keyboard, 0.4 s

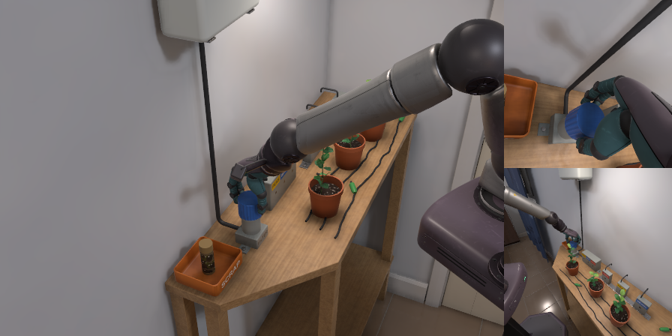R -33 745 892, -1 100 -1, -62 0 78, 47, tips 8 16 124, 26 77 125, 6 79 126, -10 43 56, -22 42 51. Camera 851, -2 59 81, 100 4 0

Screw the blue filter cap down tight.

> d2 r35 s4 k2 j3 z29 thumb 6 -13 1 index -1 14 0 middle 0 11 0 ring 0 -2 6 little 1 -2 4
